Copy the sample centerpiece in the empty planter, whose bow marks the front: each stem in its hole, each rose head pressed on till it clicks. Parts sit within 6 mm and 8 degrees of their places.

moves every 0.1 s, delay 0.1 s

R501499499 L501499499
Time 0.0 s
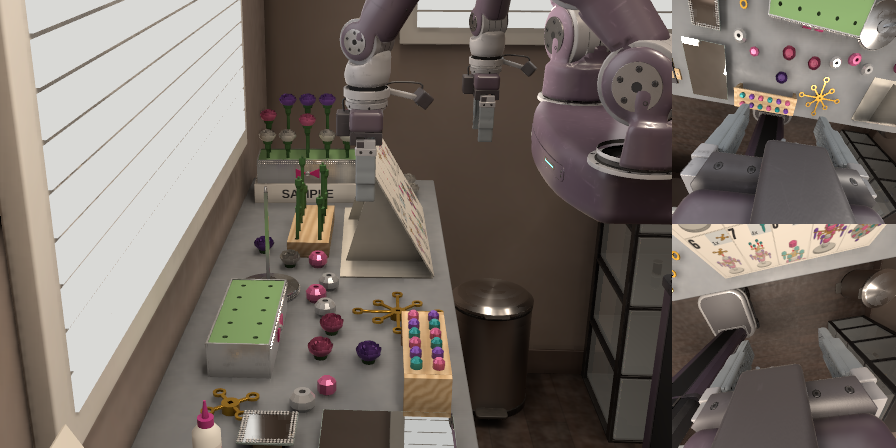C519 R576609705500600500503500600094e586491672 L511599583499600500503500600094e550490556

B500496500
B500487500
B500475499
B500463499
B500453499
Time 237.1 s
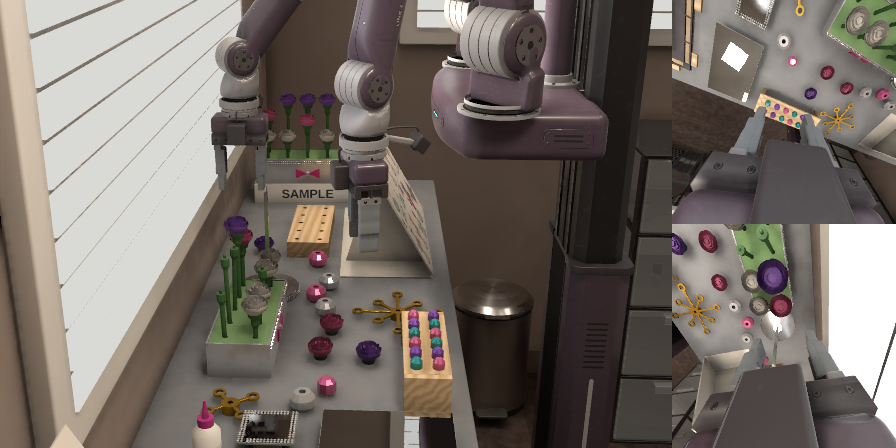C519 R457613637499600496400500504059e503507662 L510610554500600500478500598051e531488570

R504503554497500500500
R504504554497500500500
R504504553497500500500
R504505554497501500500
R503505554497501500500
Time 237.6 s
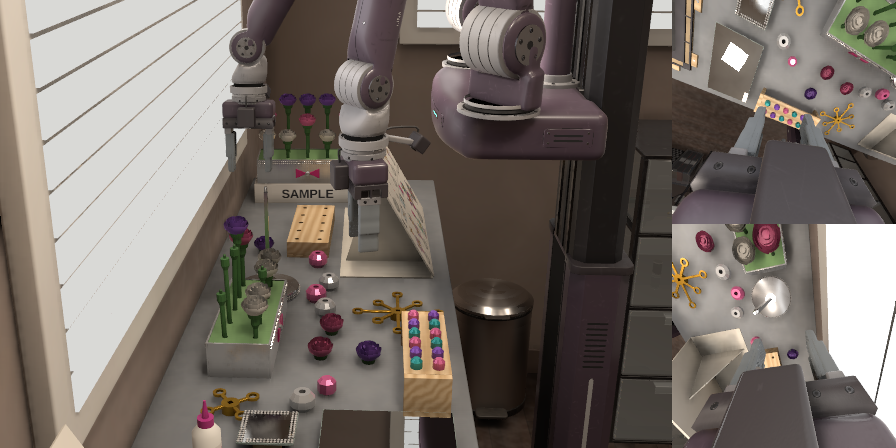C519 R458615665499599489400500504059e501504681 L509610554500600500478500598051e531488570

R504505554496500500500
R503505554496500500500
R504510552497500500500
R504517549497500500500
R503529540
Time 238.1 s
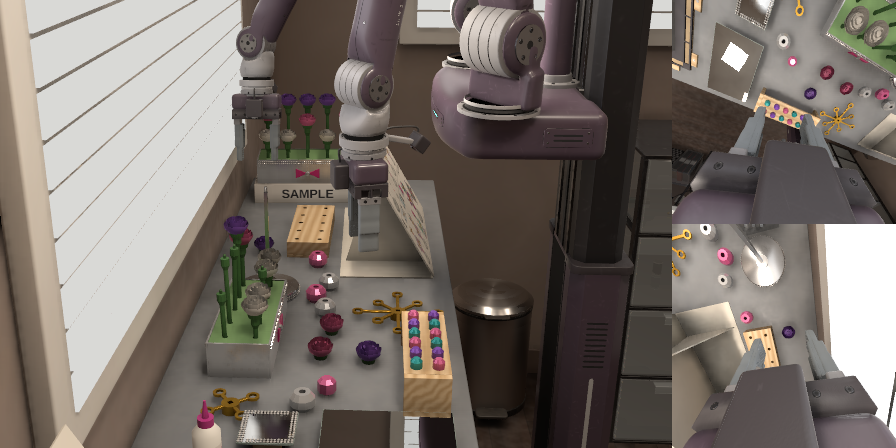C519 R459619693499598481400500504059e500508701 L509610554500600500478500598051e531488570

R502540530499500501500
R502548516
R501550506
R501547501
R501542500
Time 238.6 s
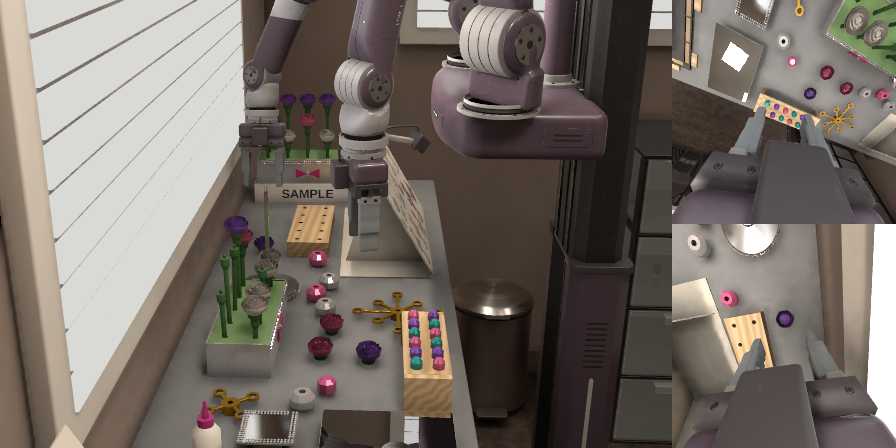C519 R460642704500598479400500504059e495529708 L509610554500600500478500598051e531488570

R501535500e490530502 Le500500500
R501528499
R501521499
R501514499
R500506500
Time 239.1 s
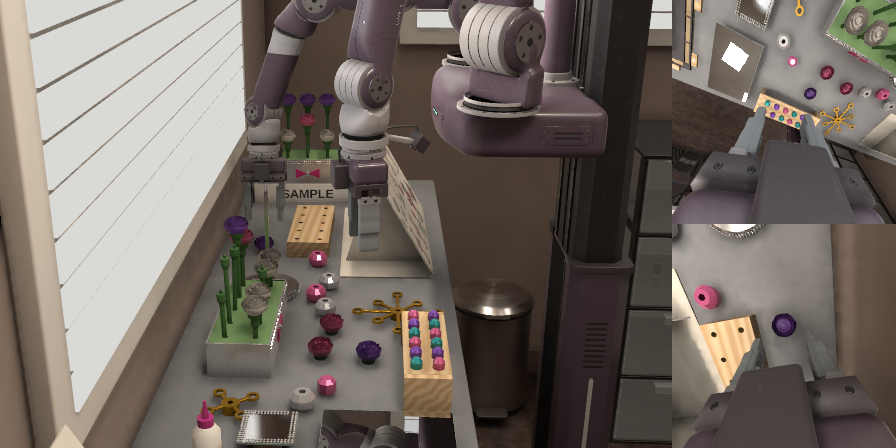C519 R460658704499598479400500504059e492541708 L509610554500600500478500598051e531488570

R501502500500500500500
hold
hold
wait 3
R500499499
hold
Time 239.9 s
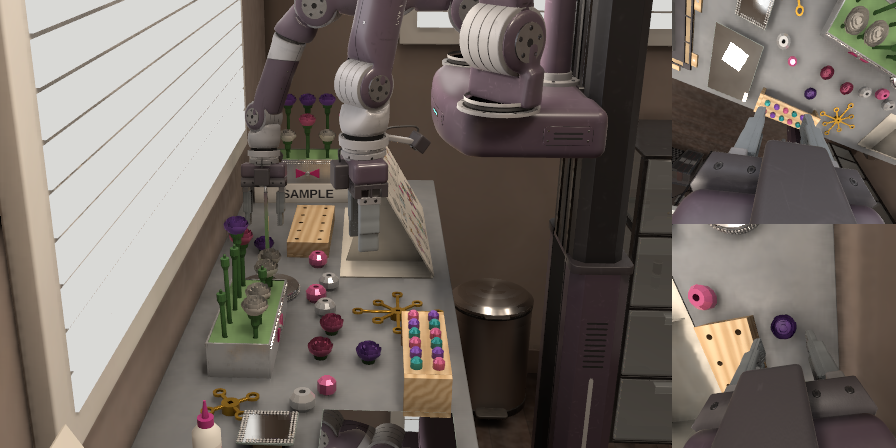C519 R460659704499598479400500504059e492542708 L509610554500600500478500598051e531488570

hold
hold
R501507496
R501515492
R501522491
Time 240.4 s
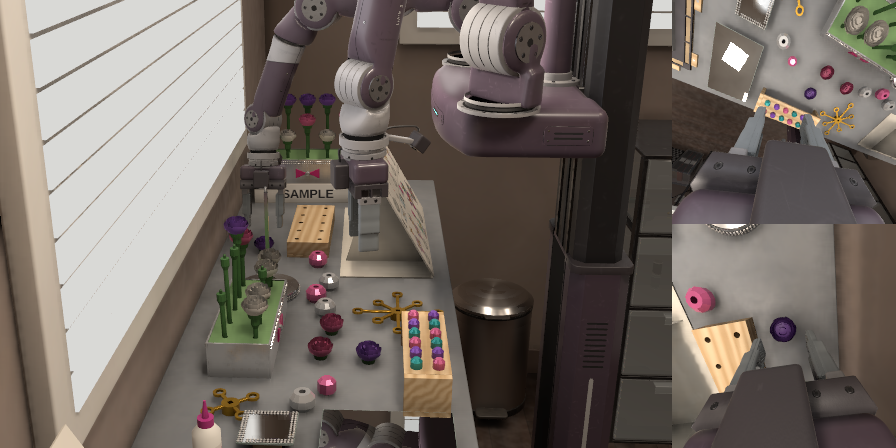C519 R460662702500598479400500504059e492545707 L510610554500600500478500598051e531488570

R500524492
R501522494
R501517496
R501509498
hold
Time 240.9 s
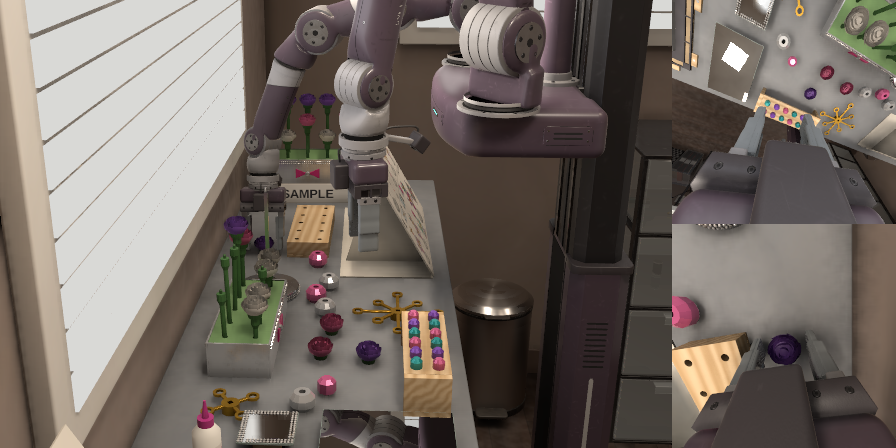C519 R459672699500598479400500504059e492555705 L509610554500600500478500598051e531488570

hold
R501499500500500500460
R501499500500500500460
R501499500500500500460
R501499500500500501490
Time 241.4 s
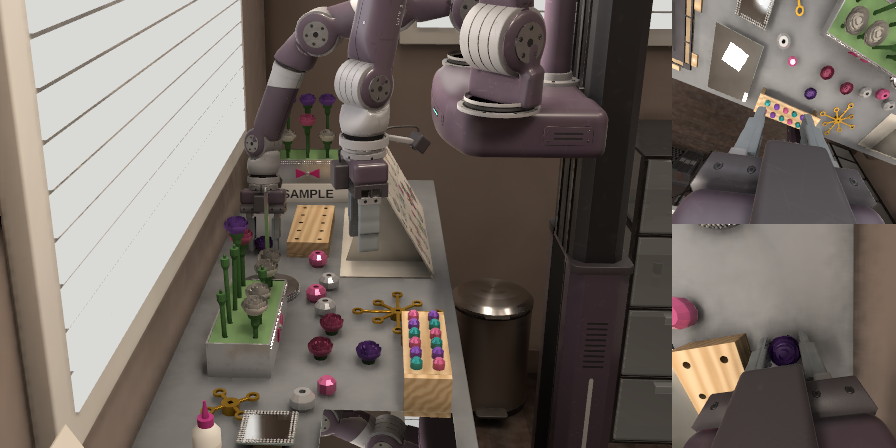C519 R459672699500598479400500504041e492555705 L509610554500600500478500598051e531488570

R501499500500500501490
R501499500500500500490
hold
hold
hold
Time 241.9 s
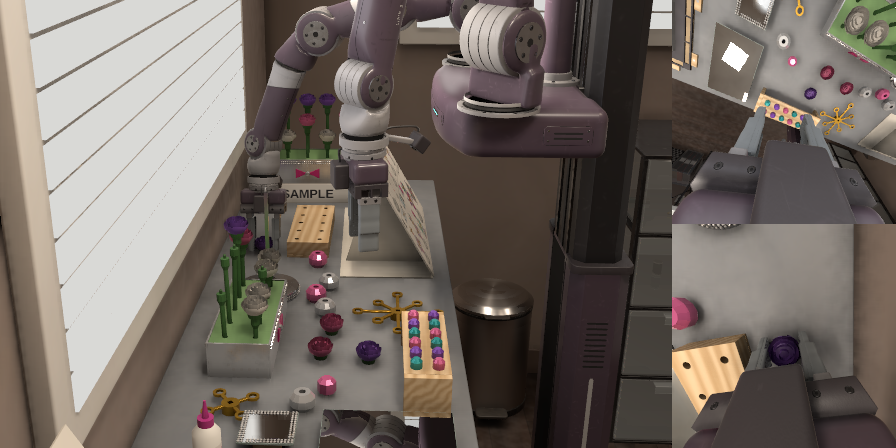C519 R459672699499598479400500504041e492555705 L509610554500600500478500598051e531488570

hold
R501492500
R501483500
R500471500
R500461500
R501452500
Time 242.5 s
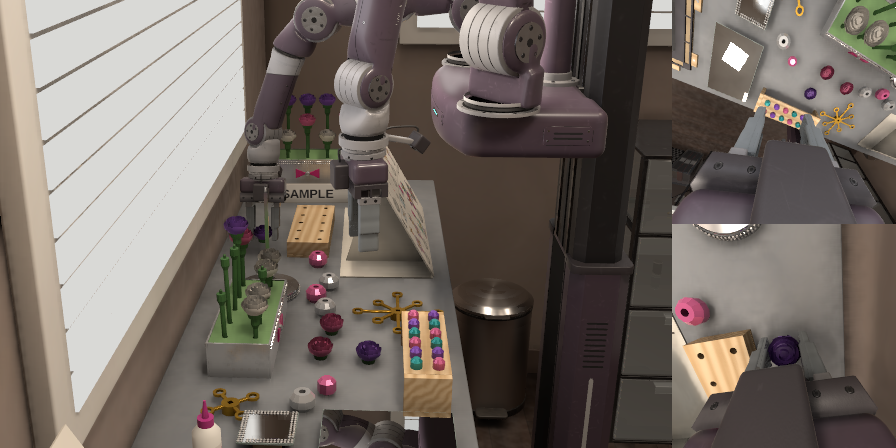C519 R459661699498598480400499504041e492544705 L509610554500600500478500598051e531488570

R502446500
R501443500
R501444499
R501445495499500499500
R500446488499501499500
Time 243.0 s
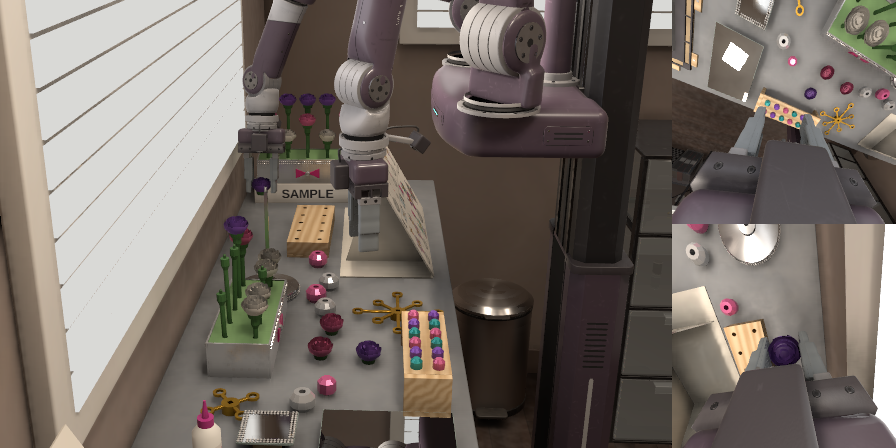C519 R459633698498598479400499504041e495517704 L509610554500600500478500598051e531488570

R500454475500502499500
R499464462500502499500
R499476452500503499500
R499486447499504499500
R498492445499504500500
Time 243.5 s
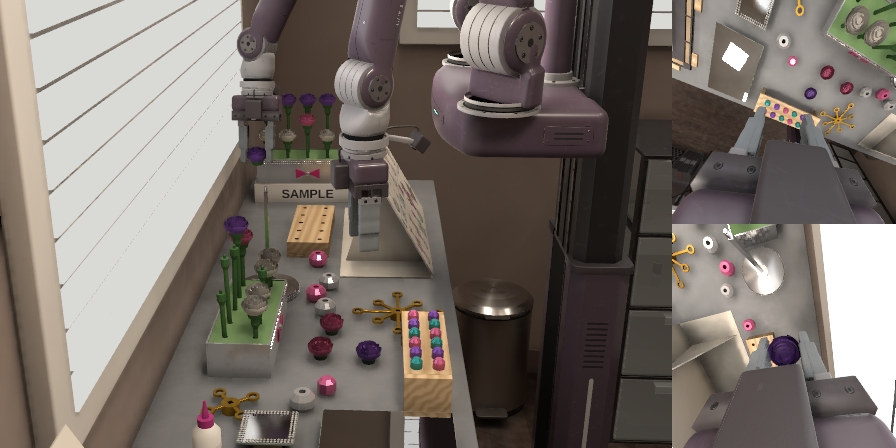C519 R459617678498598480400500510041e500504690 L509610554500600500478500598051e531488570

R498493445499504500500
R499493445499504500500
R499494445499504500500
R499494445499504500500
R498494444499504500500
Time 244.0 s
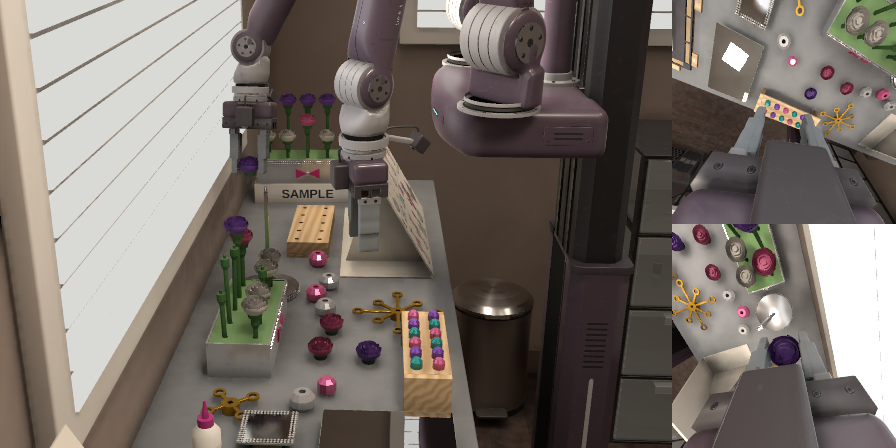C519 R458614649497598480401500517041e502503672 L509610554500600500478500598051e531488570

R498493444499503501500
R498494444499504501500
R499494445499504500500
R499494445499504500500
R498494445499504500500
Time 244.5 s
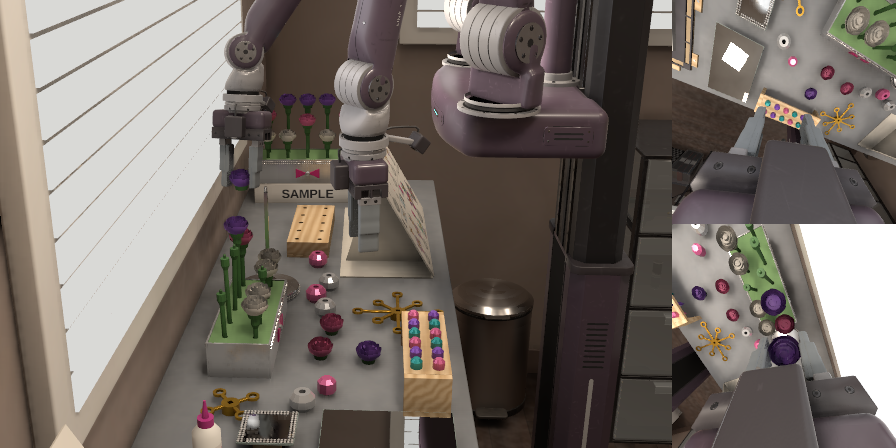C519 R457611619495598480403500524041e505508655 L509610553500600500478500598051e531488570

R498495447499504500500
R499502452499503501500
R500511460499503501500
R500519474
R500522486
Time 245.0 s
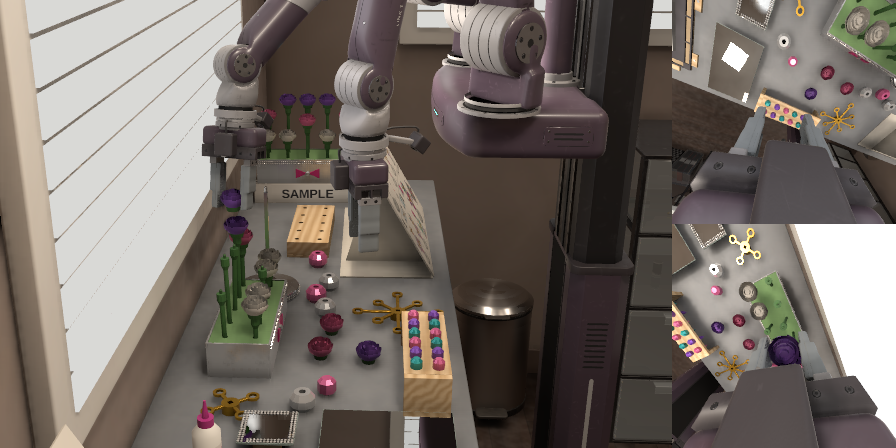C519 R457614597494598481404500529041e507520643 L509610553500600500478500598051e531488570

R501520495
R501514499
R501507501
hold
hold
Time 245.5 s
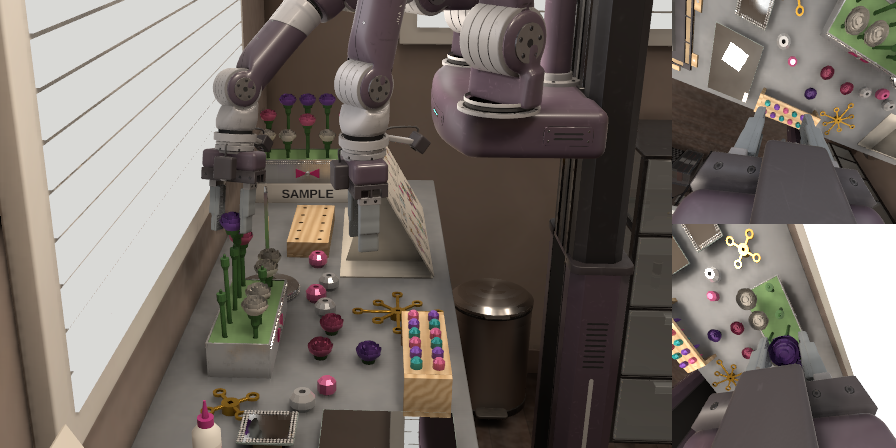C519 R456621595494598480404500529041e506526642 L509610554500600500478500598051e531488570

hold
hold
hold
hold
R502499502
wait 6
R502503504
R503507507
R503509506
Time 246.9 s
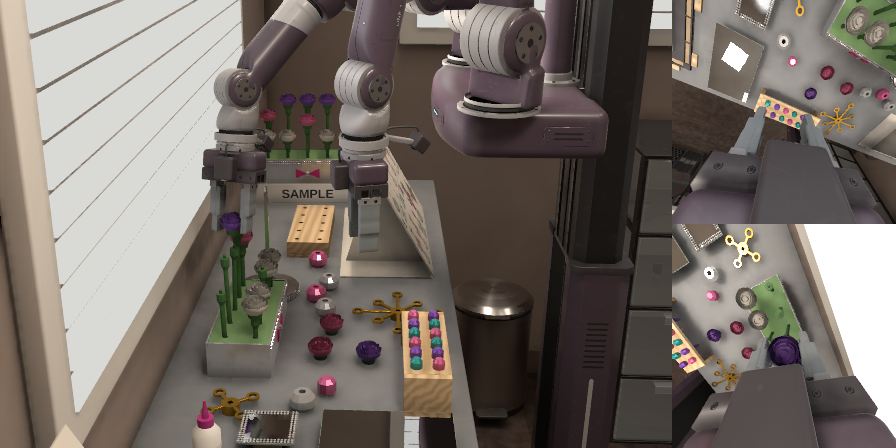C519 R457622596494598480404500529041e506526642 L509610553500600500478500598051e531488570

R501508503
R500507499
R499507497
R500506497
R501506500
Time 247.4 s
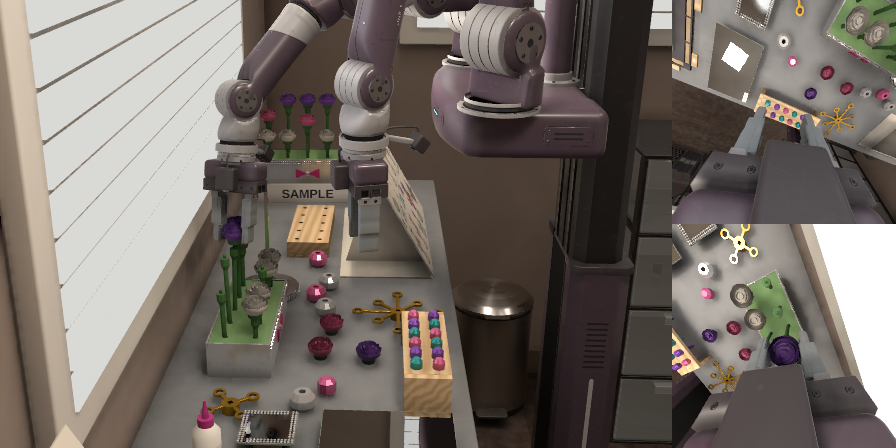C519 R457627596494598480404500529041e505531642 L509610553500600500478500598051e531488570

hold
R501500501
hold
hold
R498501503
R496501505
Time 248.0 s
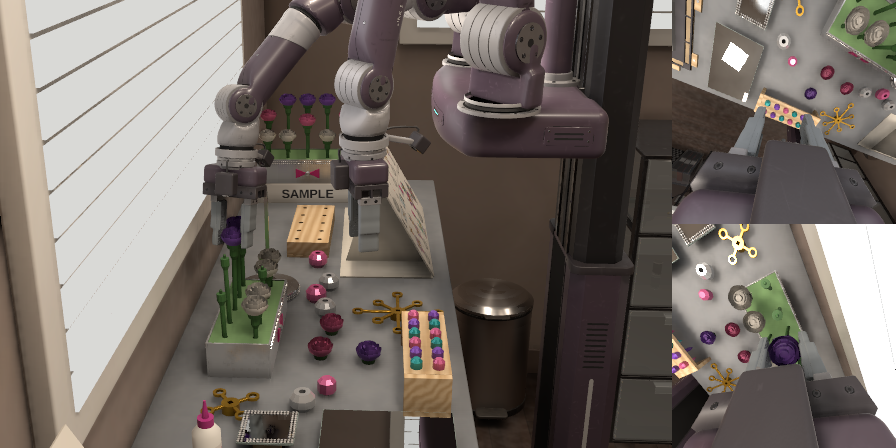C519 R456628596494598480404500529041e505531642 L509610554500600500478500598051e531488570

R498503505
R500506503
R501510502
R501513502
R502509502
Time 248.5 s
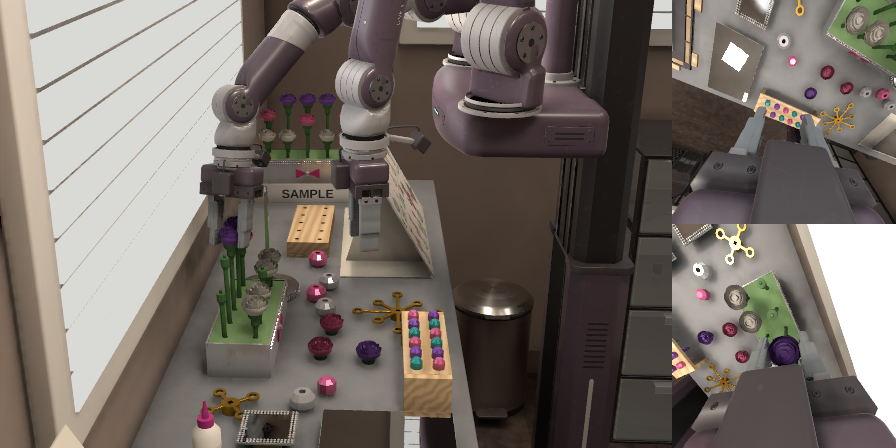C519 R455628596493598479404500529041e504533642 L510610554500600500478500598051e531488570

R502504503
R501501502
R500499502
hold
hold
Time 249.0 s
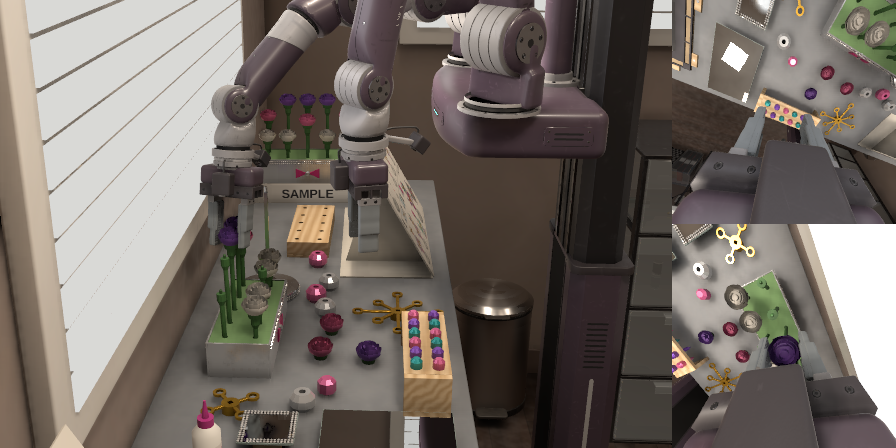C519 R455628597494598480404501529041e504532643 L509610553500600500478500598051e531488570

hold
hold
R501499501501500500510
hold
hold
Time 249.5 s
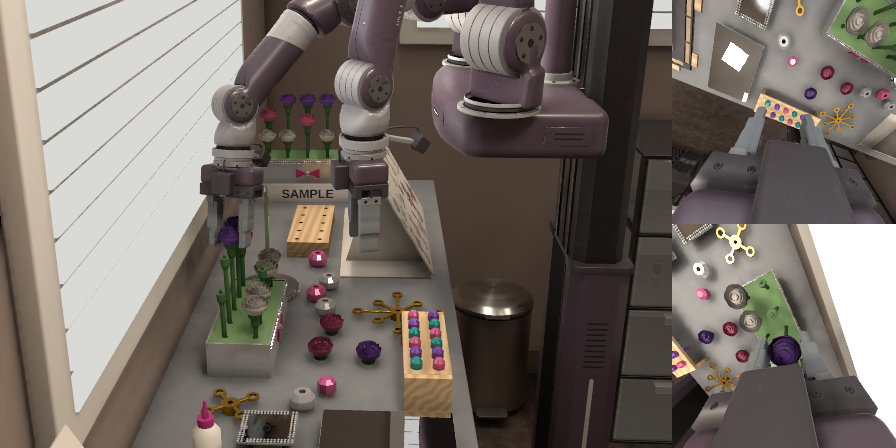C519 R455628597494598480404501529051e504532642 L509610554500600500478500598051e531488570

R501498501
hold
hold
hold
R501494502 L500505507500500500508
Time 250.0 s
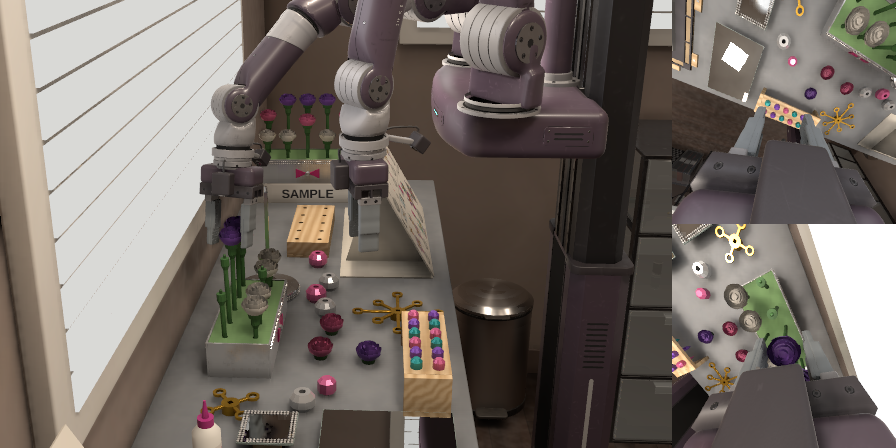C519 R455628597494598480404500529051e504532642 L509610554500600500478500598051e531488570

R502488503 L498512515
R502481505 L496520524
R503476508500501500500 L495526531
R508475517500505500500 L495530536
R513477527500509499500 L494532538
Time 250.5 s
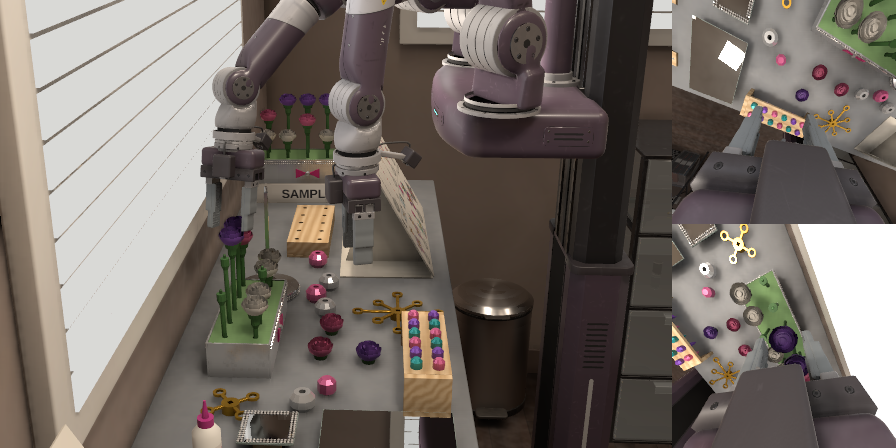C519 R456618601493598480405500532051e506521645 L507622566501600500478500598059e521497574

R520483539501512498500 L493533539
R524489548502516497500 L493533539499500501500
R526492553502517497500 L493532538
R526493554502518497500e503482513 L491531537e518536535
R527493554502518497500e506473523 L491530537e526536533
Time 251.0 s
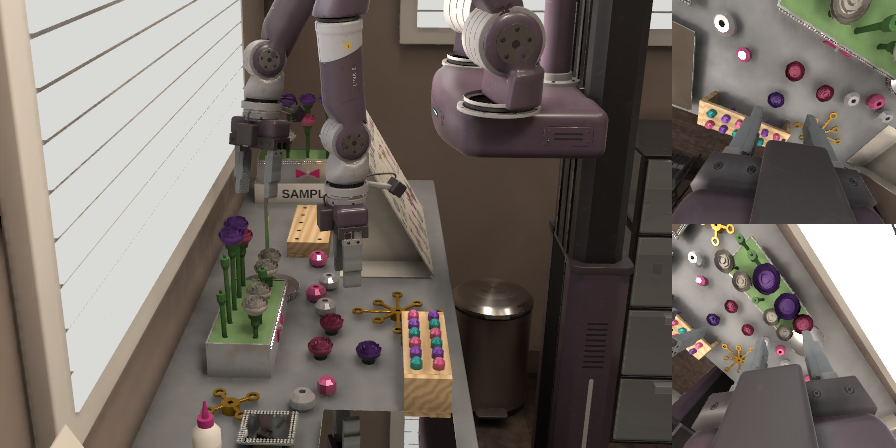C519 R467613624492598484418502557051e509502656 L502640586501600500478500598059e511514588

R528492554502518497500e506475525 L493529534e512533529
R527492554502518497500e506477526 L495527534e493528525
R525495554502518497500e506481527 L494525530
R525494554502518497500e506482528 L495521524
R527494554502517497500 L497516520
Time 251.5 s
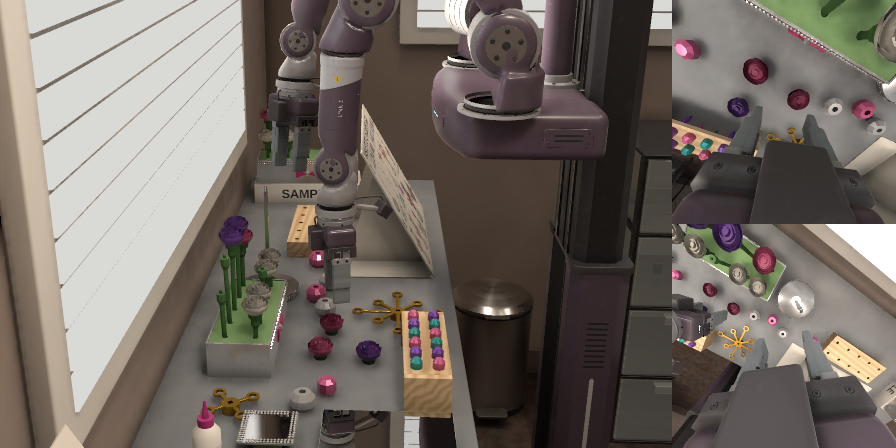C519 R480609653491599488441504580051e513490670 L499654602501600499478501598059e512529601

R528494553502517497500 L498511515
R528494553502518497500 L499507510
R527494554502518497500 L500503505
R527495554502518497500
R528495553502518497500
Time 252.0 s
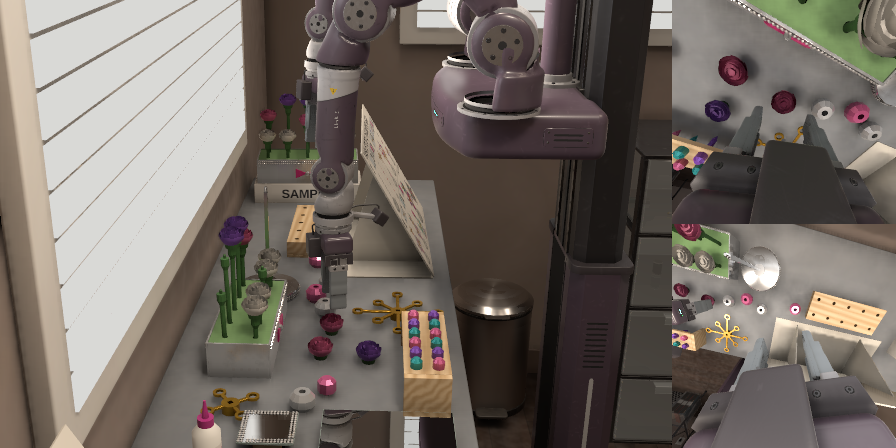C519 R492605681493599493469505595051e519483686 L498658607500600500478500598059e512532604

R528495553502518497500
R528495553502518497500
R528496553502518497500
R528496553503518497500
R527496552503518497500e515497531
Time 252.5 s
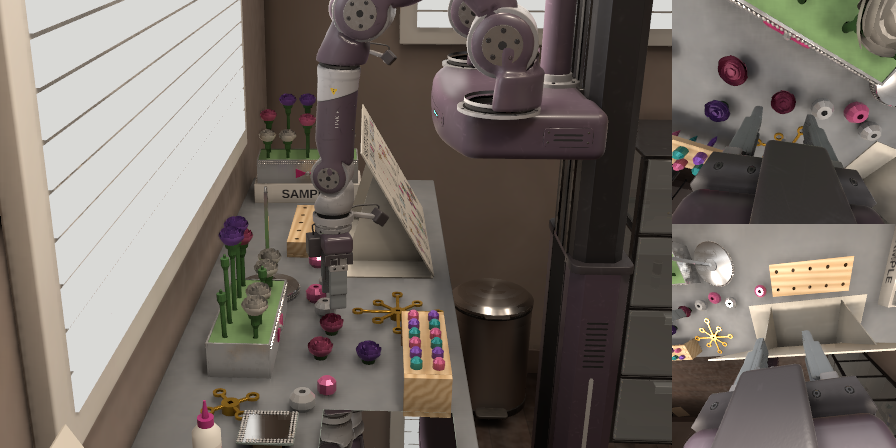C519 R505602709496600496501504600051e527478704 L498658607500600500478500598059e511532604

R526496548502517497500e516499528
R524496543502515497500e515499524
R520496536502512497500e511499519
R516497529502510497500e509500515
R511498521502507498500e506501510
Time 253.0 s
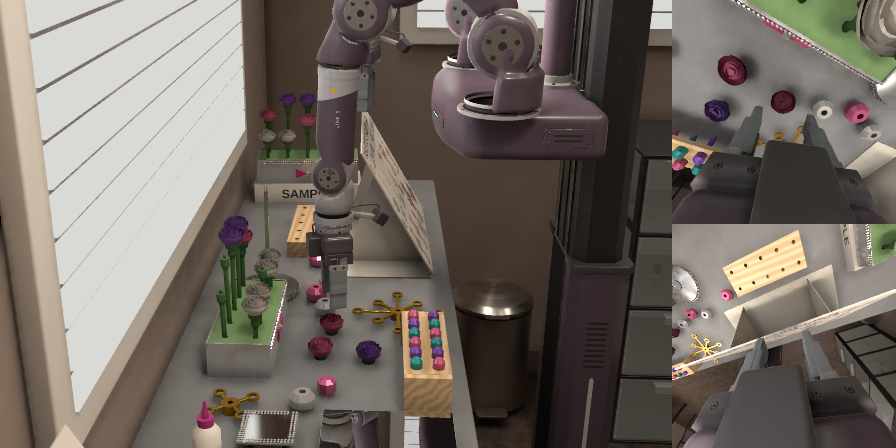C519 R516600730499600498526502597051e535477716 L498658607500600500478500598059e512532604

R508498514502505499500e504501507
R505498507e502500503
Re500500501
R501499500
hold
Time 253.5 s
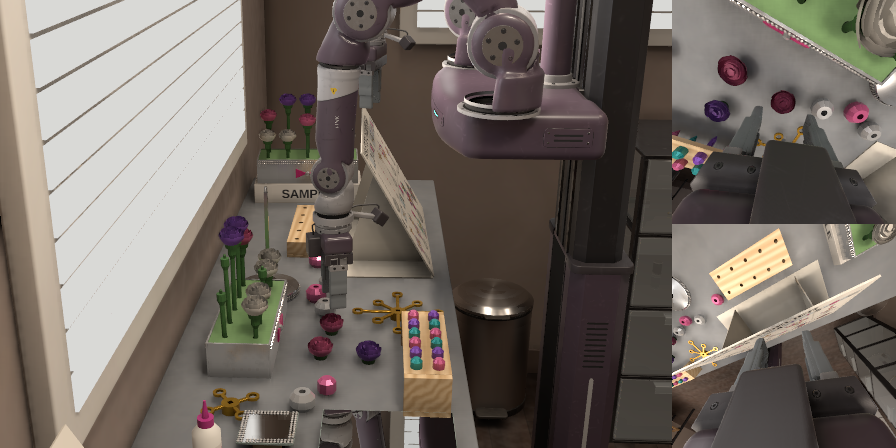C519 R518600734500600500530500595051e536477718 L498658607500600500478500598059e512532604

hold
hold
R501499498
hold
hold
hold
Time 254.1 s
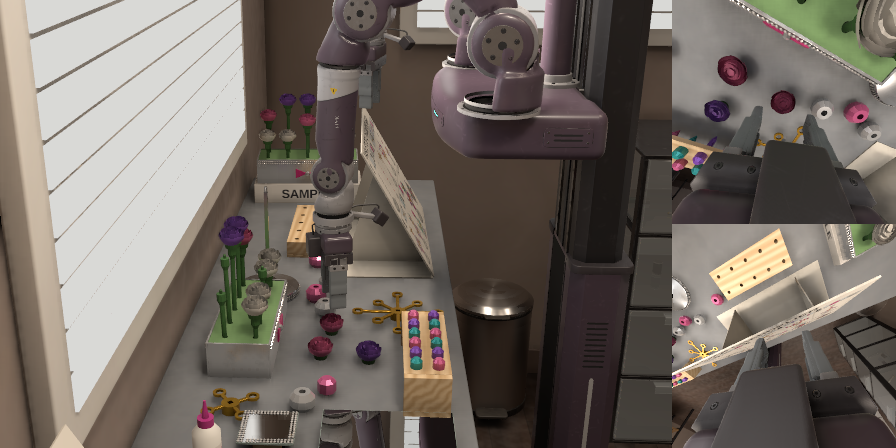C519 R518600733500600500530500595051e536477718 L498658607500600500478500598059e512532604

L500509498
L498518498
L498523498
L498524498
R501500499 L500522498
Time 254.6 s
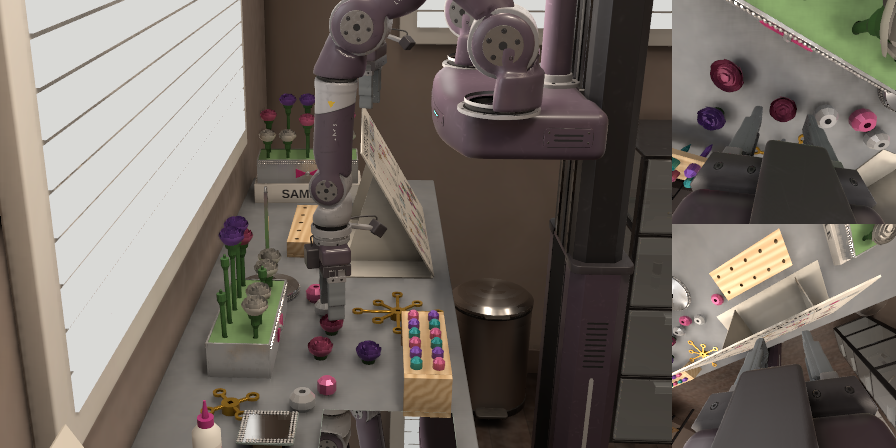C519 R518600734500600500530500595051e536477718 L497666606500600500478500598059e509542604

L501517499
L501509499
hold
hold
L501499500500500500460
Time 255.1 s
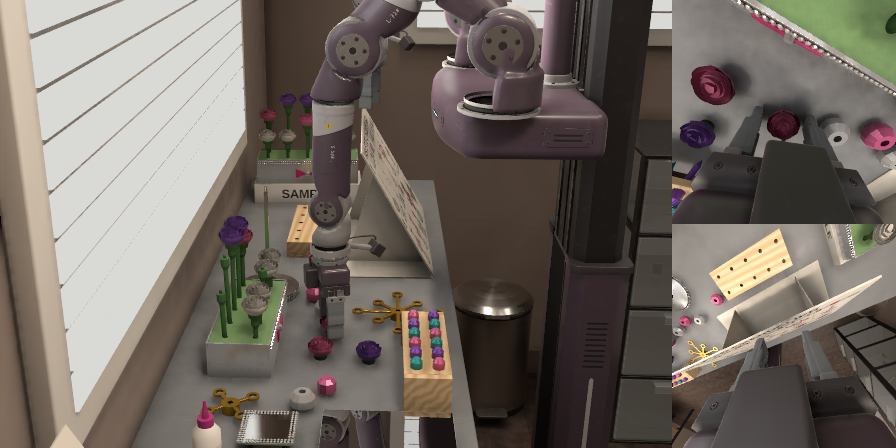C519 R518600733500600500530500595051e536477718 L497672606500600500478500598059e509546604

L501499500500500500460
L500499499500500500460
hold
hold
L501500500
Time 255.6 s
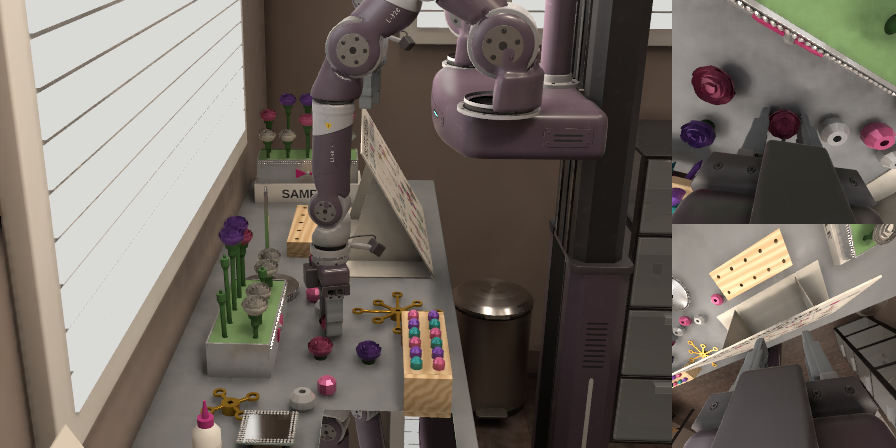C519 R518600733500600500530500595051e536477718 L497672606500600500478500598040e509546604

hold
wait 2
L501492499
L501483499
L498474499500501500500
L494467498500502500500
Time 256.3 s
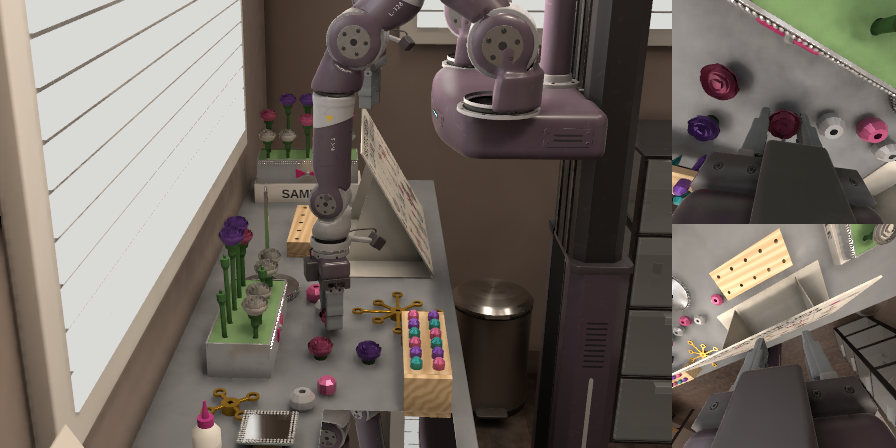C519 R518600733500600500530500595051e536477718 L496666606500600500479500598040e509540604

L485463496500504500500
L476461494500506500500
L470461492500507499500
L468462492500508499500
L469463492500508499500
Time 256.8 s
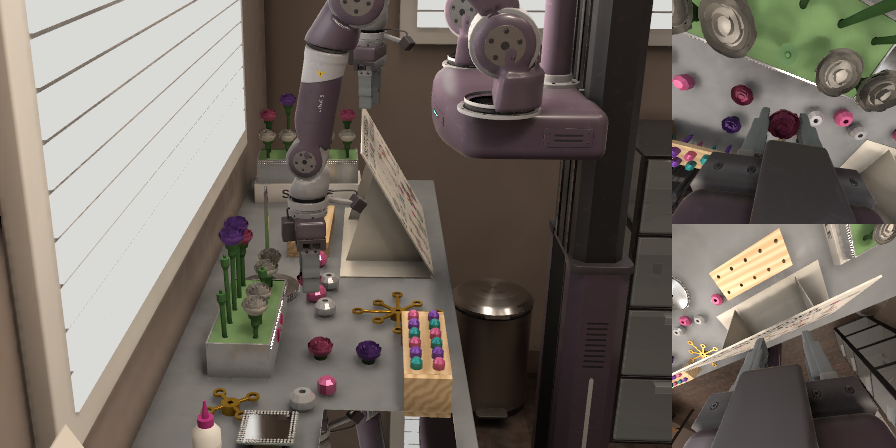C519 R518600733500600500530500595051e536477718 L484646603500600500490500599040e509524600

L470464492500508500500
L473467493500507500500
L475472494500506500500
L479478494499505500500
L483485495499504500500
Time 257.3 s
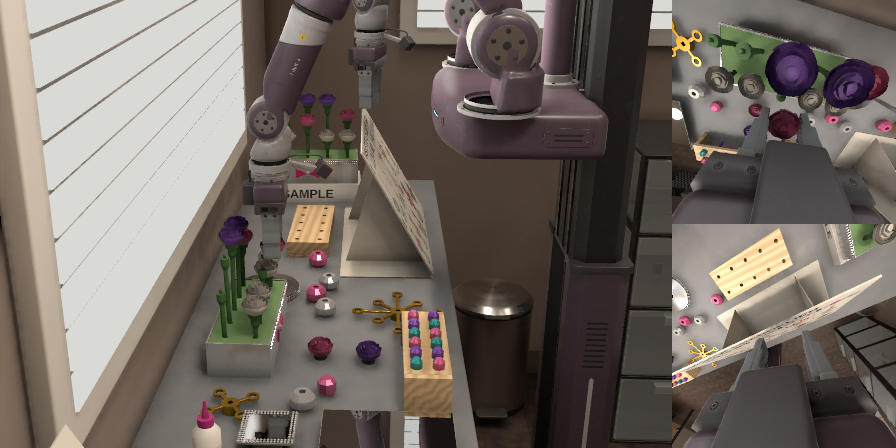C519 R518600733500600500530500595051e536477718 L470630599500600500502500600040e508515598

L490495497
L496504498500501500500
L499505499
hold
hold
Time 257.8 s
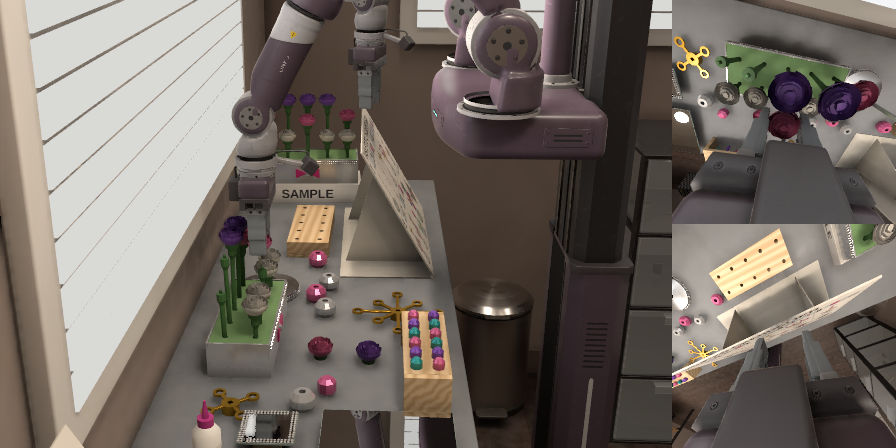C519 R518600733500600500530500595051e536477718 L467631599500600499504501600040e507516597

hold
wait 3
L503504498
L505508497
L504510498
L501508499
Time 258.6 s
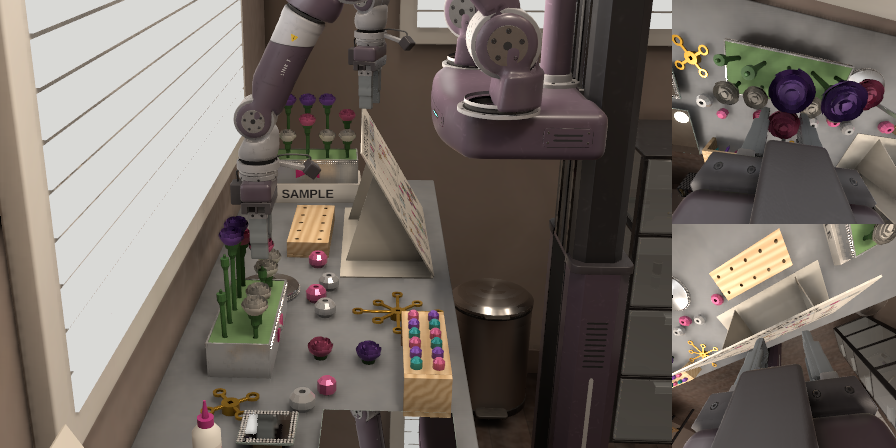C519 R518600733500600500530500595051e536477718 L468633598500600499504501600040e506518597

L499508499
L497507499
L499507499
L500506500
hold
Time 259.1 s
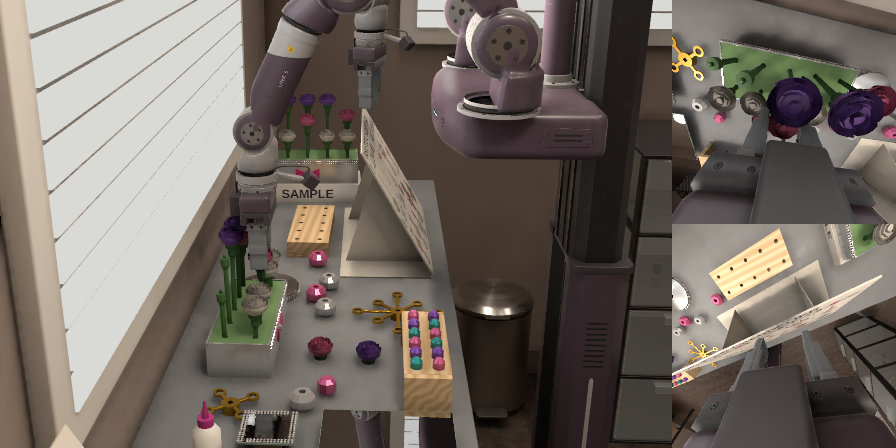C519 R518600733500600500530500595051e536477718 L467637598500600499504501600040e505522597

hold
hold
hold
L502504499
L503507499
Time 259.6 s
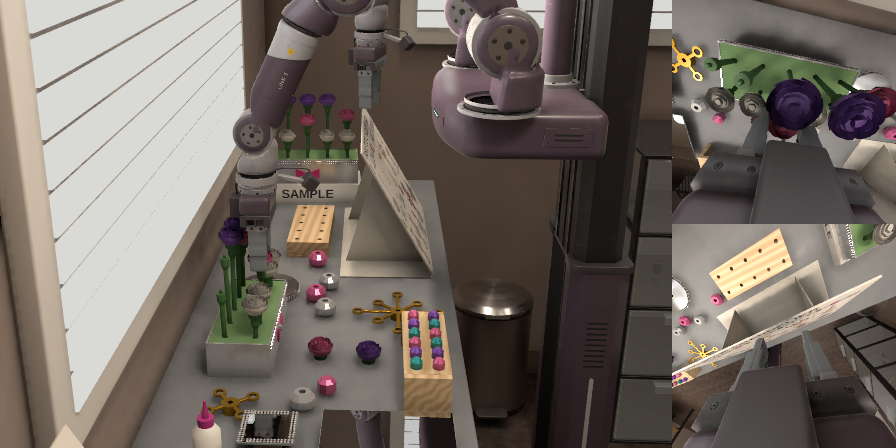C519 R518600733500600500530500595051e536477718 L467638598500600499504501600040e505522597

L503510499
L503511499
L503506499
L503501499
L502500499
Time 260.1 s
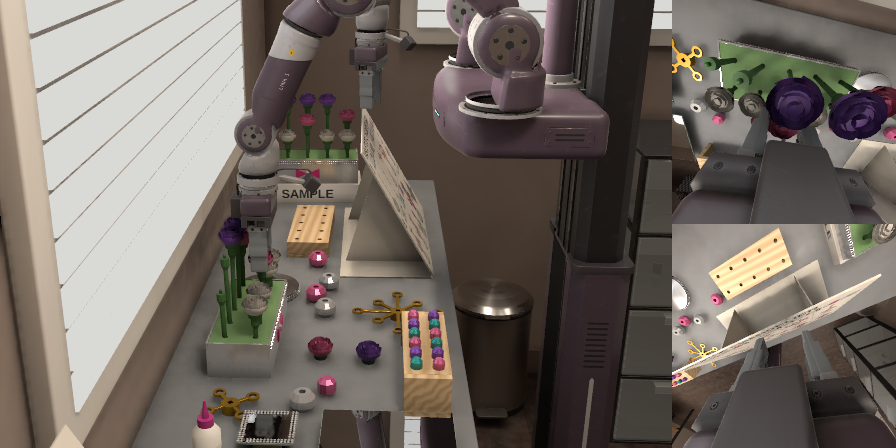C519 R518600734500600500530500595051e536477718 L467638598500600499504501600040e505522597

L501500499
hold
hold
L502500499500500500511
L501499499
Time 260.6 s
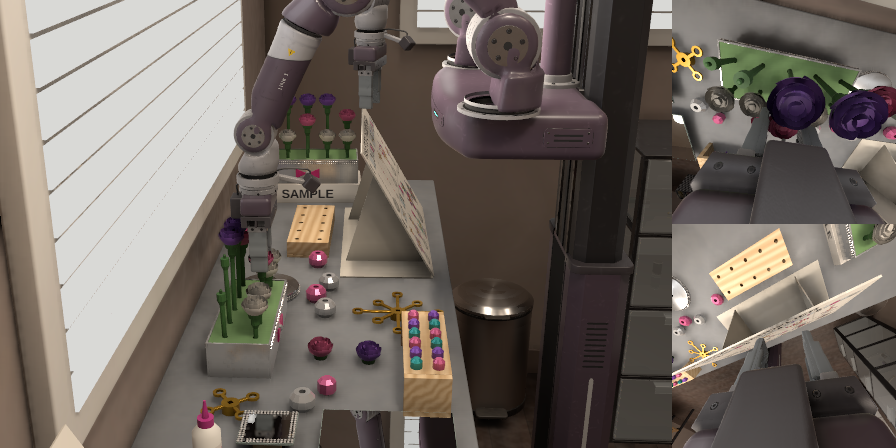C519 R518600733500600500530500595051e536477718 L467638598500600499504501600051e505522597

hold
hold
hold
hold
L501495500
L501489500e506493499
